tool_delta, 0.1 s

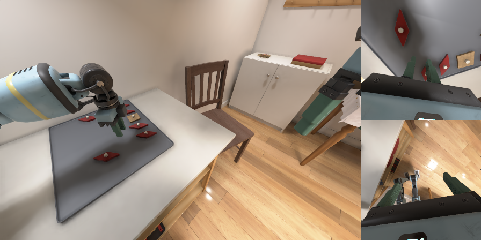R 279 149 151, 0 100 0, 100 0 -1, 110. L -234 342 329, 0 100 0, -4 0 100, 27. Base. Head 0 41. Camera 424, 0 66 75, 100 0 0

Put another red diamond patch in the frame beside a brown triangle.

R500500500 L457523510499500500500 B500500500
